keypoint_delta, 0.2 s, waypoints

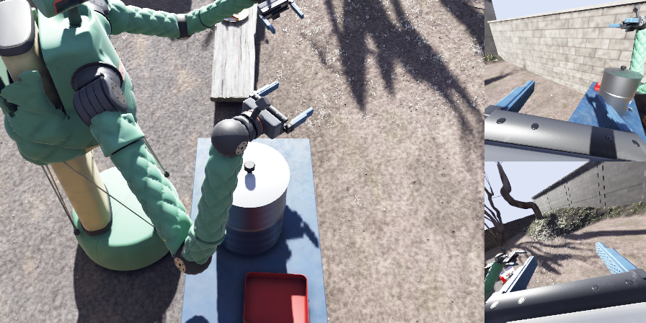R 123 844 841, 73 7 68, 68 5 -74, 110. L 161 1041 1427, 48 7 -87, -87 19 -46, 110. Base. Camera 2144, 0 80 61, 100 0 0

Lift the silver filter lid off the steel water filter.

R499499500499501500499500500 L499499500500501500500500500 B494515470
